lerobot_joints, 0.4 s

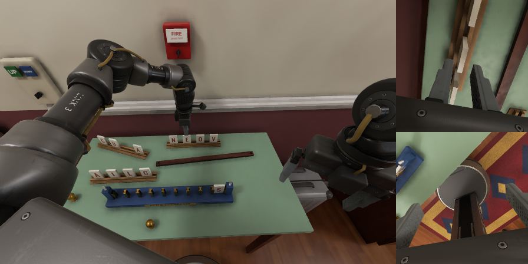R joints 141 23 -112 138 -54 30 -144, 362 -151 335, 0 0 -100, -18 -98 0, 110. L joints 100 22 -125 73 -62 18 74, 636 273 104, 0 0 -100, -93 -37 0, 24. Torso joints 774. Head 20 45. Camera 144 28 653, 66 24 -71, 34 -94 0
{"right_j1.pos": 141.4, "right_j2.pos": 22.6, "right_j3.pos": -112.3, "right_j4.pos": 137.8, "right_j5.pos": -54.1, "right_j6.pos": 30.5, "right_j7.pos": -144.1, "right_grip.pos": 100, "left_j1.pos": 100.1, "left_j2.pos": 22.4, "left_j3.pos": -125.3, "left_j4.pos": 72.5, "left_j5.pos": -61.9, "left_j6.pos": 17.5, "left_j7.pos": 73.7, "left_grip.pos": 22, "t1.pos": 773.6, "pan.pos": 20.1, "tilt.pos": 45.0}

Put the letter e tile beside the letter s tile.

{"right_j1.pos": 141.3, "right_j2.pos": 22.5, "right_j3.pos": -112.3, "right_j4.pos": 137.7, "right_j5.pos": -54.1, "right_j6.pos": 30.5, "right_j7.pos": -144.1, "right_grip.pos": 100, "left_j1.pos": 97.0, "left_j2.pos": 21.6, "left_j3.pos": -125.4, "left_j4.pos": 70.5, "left_j5.pos": -60.2, "left_j6.pos": 16.1, "left_j7.pos": 73.2, "left_grip.pos": 22, "t1.pos": 773.6, "pan.pos": 20.0, "tilt.pos": 45.0}
